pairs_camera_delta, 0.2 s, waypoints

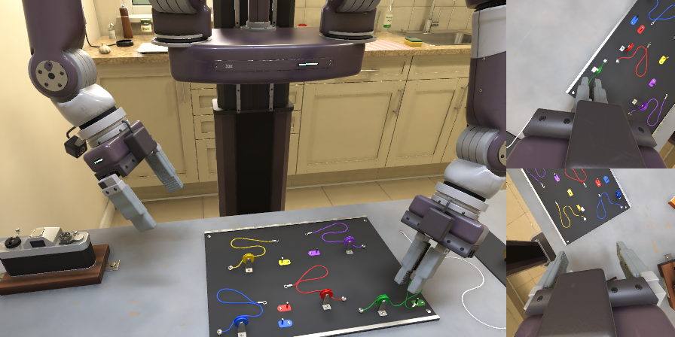R -147 53 516, 46 81 37, -19 50 -85, 94. L 238 170 495, -42 89 17, -60 -41 69, 11. Base. Camera 454, 1 -86 -52

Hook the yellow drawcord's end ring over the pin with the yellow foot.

R: position x=-1 y=+0 z=+0 rotation rx=-0.2 ry=-0.3 rz=+0.0 | L: position x=-78 y=-36 z=+38 rotation rx=+0.3 ry=+4.5 rz=+2.7 | base forward=+1 left=+0 turn_left=+0.1
